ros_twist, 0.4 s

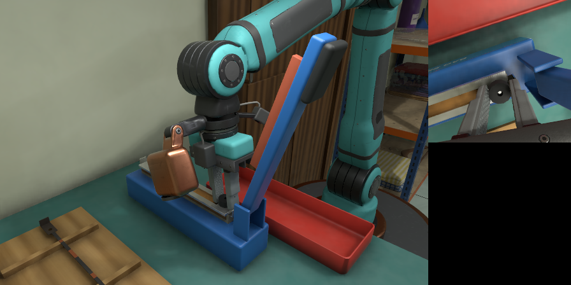R 685 94 102, -2 13 -99, -8 99 13, 26. Camera 990 464 442, -54 -72 -43, -80 61 0

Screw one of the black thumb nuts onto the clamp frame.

twist: {linear: {x: 0.002, y: -0.002, z: 0.002}, angular: {x: -0.04, y: 0.20, z: -1.57}}
gripper: {position: 0.016}
